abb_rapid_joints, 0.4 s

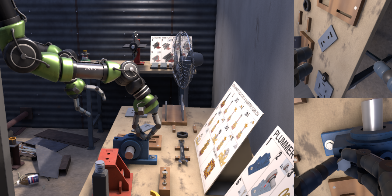R joints -30 9 73 -27 -51 -134, 520 -8 906, -1 0 -100, -100 7 1, 3, tips 0 -13 144, 12 7 145, -12 7 145. L joints 3 -42 116 1 -68 10, 282 244 938, 70 14 -70, -68 -19 -71, 80, tips 0 50 145, 12 -48 146, -12 -48 146. Torso joints 839. Base. Camera 599 -1113 1350, -6 96 -27, 100 7 0
T_ROB_R: MoveAbsJ [-30.1,9.1,72.7,-27.0,-50.7,-134.5], vmax, fine, tool0;
T_ROB_R: g_MoveTo 2.7;
T_ROB_R: Set_thumb [0.0,-13.0,144.0];
T_ROB_R: Set_index [11.5,6.6,145.1];
T_ROB_R: Set_middle [-11.5,7.0,145.4];
T_ROB_L: MoveAbsJ [3.1,-42.2,115.8,1.4,-68.0,10.1], vmax, fine, tool0;
T_ROB_L: g_MoveTo 80.2;
T_ROB_L: Set_thumb [0.0,49.7,145.0];
T_ROB_L: Set_index [11.5,-47.5,146.5];
T_ROB_L: Set_middle [-11.5,-47.8,146.4];
Set_torso [839.3];
Set_base [0.0,0.0,0.0];

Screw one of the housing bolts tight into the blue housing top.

T_ROB_R: MoveAbsJ [-33.8,21.0,55.8,-39.6,-85.4,-74.8], vmax, fine, tool0;
T_ROB_R: g_MoveTo 0.0;
T_ROB_R: Set_thumb [0.0,5.0,135.5];
T_ROB_R: Set_index [11.5,-5.5,139.1];
T_ROB_R: Set_middle [-11.5,-7.0,139.7];
T_ROB_L: MoveAbsJ [3.3,-42.2,115.8,1.4,-68.0,9.9], vmax, fine, tool0;
T_ROB_L: g_MoveTo 80.3;
T_ROB_L: Set_thumb [0.0,49.5,145.0];
T_ROB_L: Set_index [11.5,-47.8,146.5];
T_ROB_L: Set_middle [-11.5,-48.0,146.4];
